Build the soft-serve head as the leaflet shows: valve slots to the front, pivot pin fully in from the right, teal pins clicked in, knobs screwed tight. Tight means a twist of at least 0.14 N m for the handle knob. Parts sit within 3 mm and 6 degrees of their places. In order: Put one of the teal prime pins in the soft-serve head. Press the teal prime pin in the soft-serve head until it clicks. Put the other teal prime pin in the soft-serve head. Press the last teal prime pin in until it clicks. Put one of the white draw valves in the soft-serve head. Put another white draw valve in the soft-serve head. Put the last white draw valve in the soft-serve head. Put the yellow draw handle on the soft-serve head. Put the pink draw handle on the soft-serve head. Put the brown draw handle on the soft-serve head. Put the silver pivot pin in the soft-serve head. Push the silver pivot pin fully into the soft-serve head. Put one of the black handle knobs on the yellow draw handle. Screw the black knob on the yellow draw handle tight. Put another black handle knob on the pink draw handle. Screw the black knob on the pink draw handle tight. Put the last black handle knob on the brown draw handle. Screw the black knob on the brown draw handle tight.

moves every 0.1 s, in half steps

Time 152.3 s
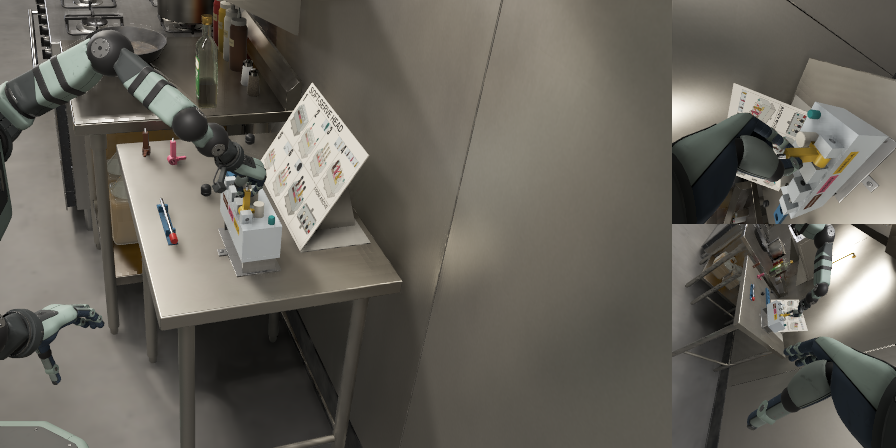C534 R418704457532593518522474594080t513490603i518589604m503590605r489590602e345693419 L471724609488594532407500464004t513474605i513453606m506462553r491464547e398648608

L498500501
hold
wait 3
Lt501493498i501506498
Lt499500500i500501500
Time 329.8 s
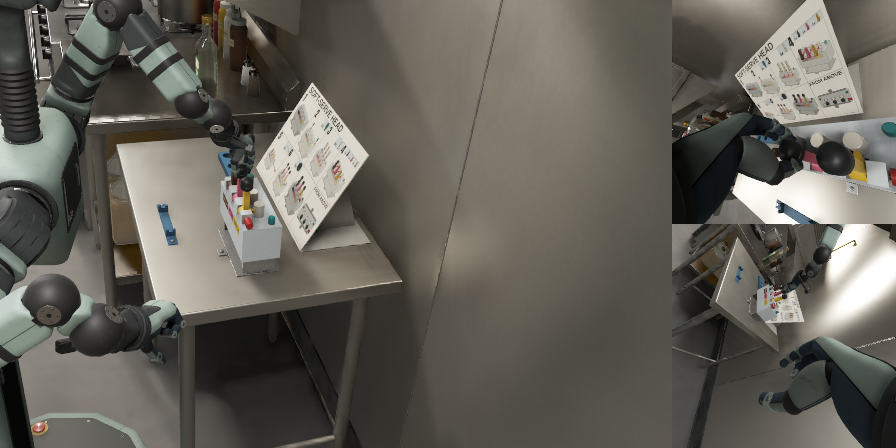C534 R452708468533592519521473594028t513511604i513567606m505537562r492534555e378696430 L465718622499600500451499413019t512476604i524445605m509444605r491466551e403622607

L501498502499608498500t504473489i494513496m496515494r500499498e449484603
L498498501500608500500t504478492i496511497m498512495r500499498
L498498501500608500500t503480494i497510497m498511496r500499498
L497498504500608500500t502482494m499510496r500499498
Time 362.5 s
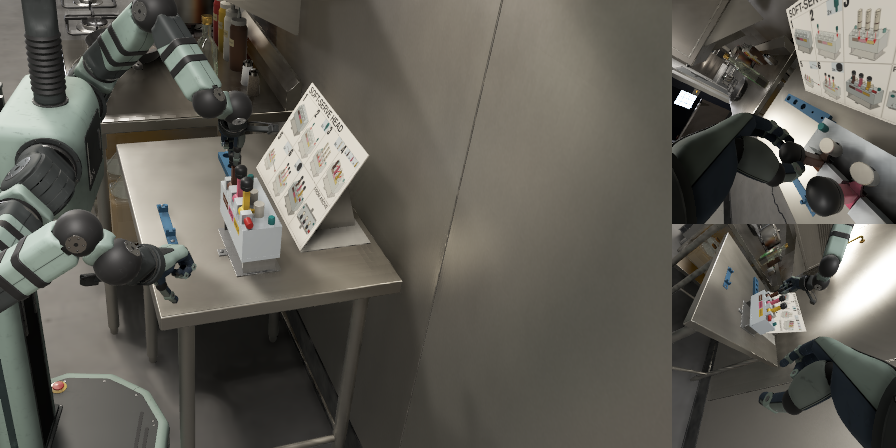C534 R450708505534592519523473593028t513511604i513567606m505537562r492534555e376696468 L460717635500600500521500402025t513480604i520442606m505443605r491466555e416632631

L496500502500502500500t504465484i498518493m500516492r500500497
L498500501500504500500t504464483i498519493m500517492
L498498501500510500500t504467485
L497498504499542498500t503470487i497517494m499515493r500500498
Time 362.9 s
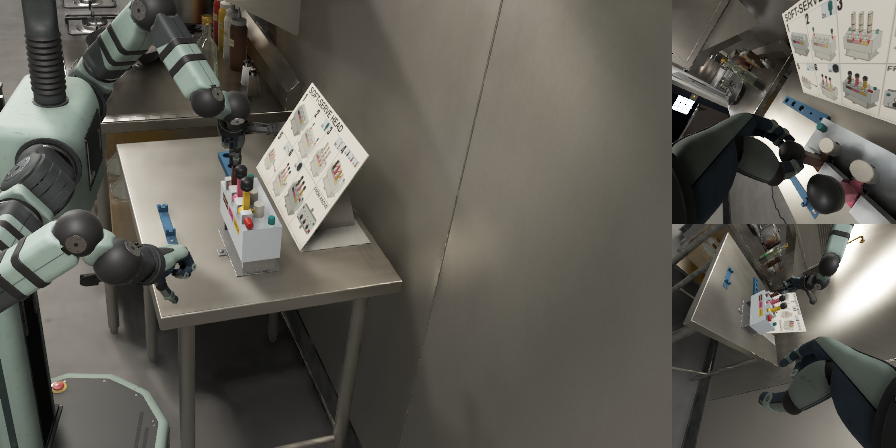C534 R451708505534592519523473593028t513511604i513567606m505537562r492534555e376696468 L461717635500600500513500401021t513477604i521444605m506444605r491466552e416632631

L497498504499580498500t502475491i497514496m499513495r500500498
L496498505500602500500t502481494i498511497m499509497r500500498
L495498503500606500500t501487496i499508498m500507498r500500498
L496500502500606500500t501491498i499506499m500505499r500499498
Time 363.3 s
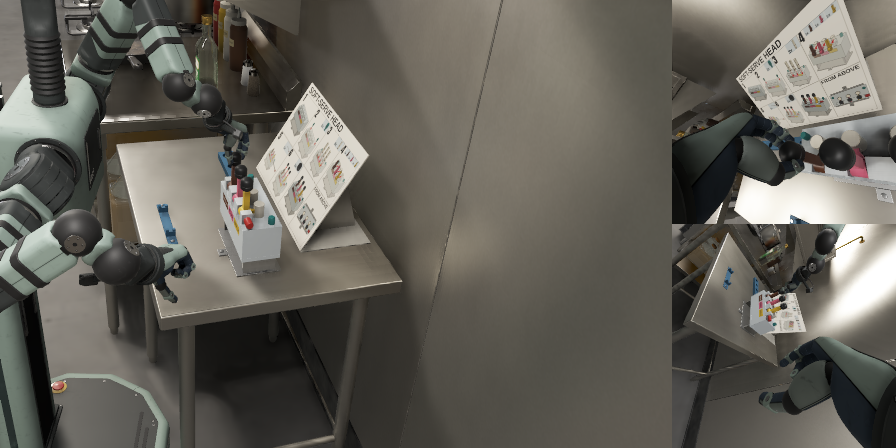C534 R450708505534592519523473593028t513511604i513567606m505537562r492534555e376696468 L460716635500600500443500418022t513478604i521443605m505443605r491466550e407624641

L500500500500606500500t500494499i499505499m500504499r500499498e474484599
L501500502500606500500t500495499i499504499m500503499e485500627
L499500503500606500500m500502499r500499499
L497500504500604500500t500492498
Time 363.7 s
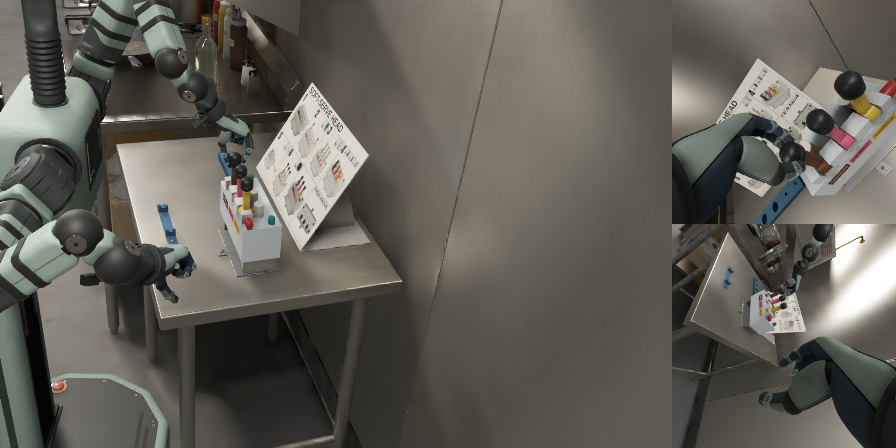C534 R451708505534592519523473593028t513511604i513567606m505537562r492534555e376696468 L460716635500600500404500472023t514479604i520443605m505444605r491465548e401623665

L496500502500604500500t500488497i499506498m500504498
L496500502500602500500t500482495i499509498m500507497
L498500501500602500500t501479493i499512497m500510496
L498500501500604500500t501477493i498512497r500499499e498572588
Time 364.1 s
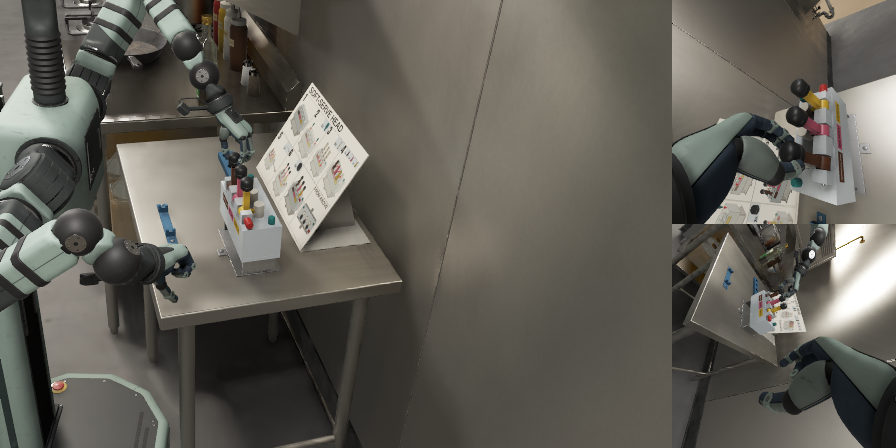C534 R450708505534592519523473593028t513511604i513567606m505537562r492534555e376696468 L460717635500600500415500553021t514478604i521444605m505444605r491465548e397635693

L498500501500606500500t501479493
L499498503499606498500t501481494i498511497m499509497
L498500501499608498500t500483495i499509498m499507498
L498500501500608500500t500486496i499508498m500506498
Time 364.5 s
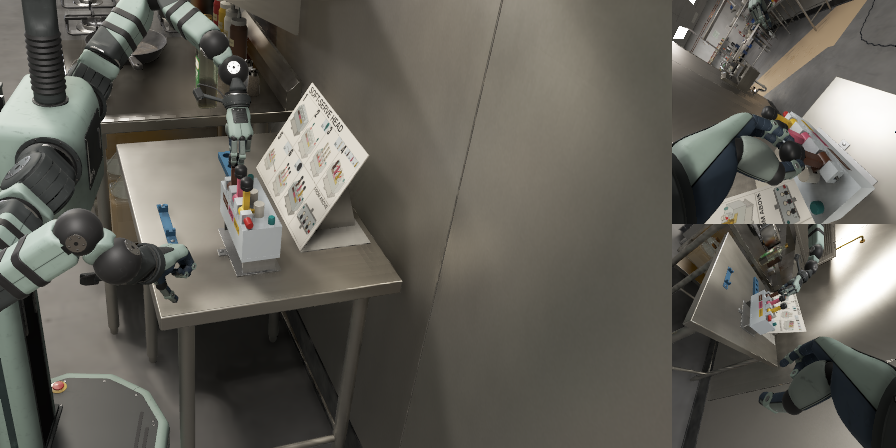C534 R450708505534592518523473593028t513511604i513567606m505537562r492534555e376696468 L460717635500600499478501597022t514478604i520443605m505444605r491464547e401644699

L498498501502608499500t499488497i499507498m500505498
L497498499500606500500t499491498i499506499m501504499
L496498500500606500500t499492498i499505499m500503499
L496500500500606500500t499493498
